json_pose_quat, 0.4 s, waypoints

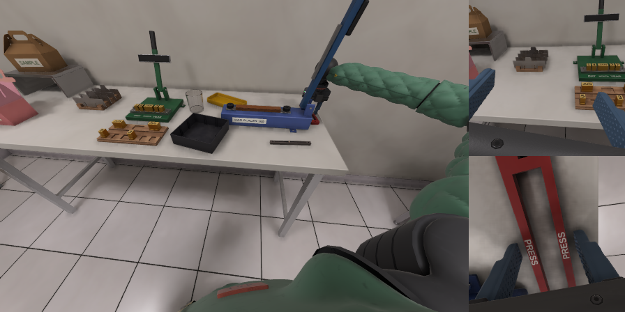R 722 -646 14, 4 -1 -100, -34 -94 -1, 59. L 601 509 308, 94 -28 -18, -32 -90 -30, 110. Base. Camera 136 -28 426, 67 -23 -70, -32 -95 0
{"right": {"position": [0.722, -0.646, 0.014], "rotation": [0.001, 0.985, -0.172, 0.018], "gripper": 0.059}, "left": {"position": [0.601, 0.509, 0.308], "rotation": [0.008, -0.734, 0.226, -0.640], "gripper": 0.110}, "base": [0.000, 0.000, 0.000]}

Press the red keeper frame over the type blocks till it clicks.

{"right": {"rotation": [0.000, 0.985, -0.172, 0.019], "gripper": 0.030}}
